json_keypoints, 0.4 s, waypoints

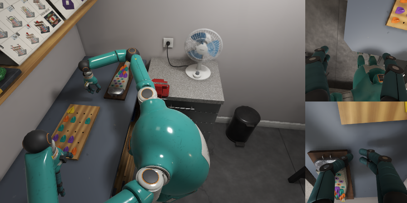R 453 -471 101, -1 -11 -99, 99 -16 1, 14, tips 0 -16 145, 12 15 147, -12 15 147. L 400 189 283, 0 0 -100, 0 -100 0, 126, tips 0 75 145, 12 -74 147, -12 -74 147. Base. Camera 53 495 1002, 0 -69 -73, -100 2 -2
{"right": {"points": [453.9, -457.3, 220.3, 436.6, -467.9, 100.8, 469.7, -473.4, 101.2], "thumb": [0.0, -15.7, 145.0], "index": [11.5, 14.9, 147.0], "middle": [-11.5, 15.1, 146.7]}, "left": {"points": [399.6, 189.0, 402.6, 399.7, 115.9, 282.6, 399.8, 262.0, 282.6], "thumb": [0.0, 75.1, 145.4], "index": [11.5, -74.0, 146.6], "middle": [-11.5, -74.0, 146.6]}, "base": [0.0, 0.0, 0.000]}

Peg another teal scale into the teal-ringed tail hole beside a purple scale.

{"right": {"points": [539.1, -333.8, 220.0, 522.0, -344.1, 100.5, 555.0, -349.5, 101.0], "thumb": [0.0, -15.9, 145.0], "index": [11.5, 14.7, 147.1], "middle": [-11.5, 15.5, 146.7]}, "left": {"points": [399.8, 189.1, 402.4, 399.8, 116.0, 282.5, 399.9, 262.1, 282.4]}}
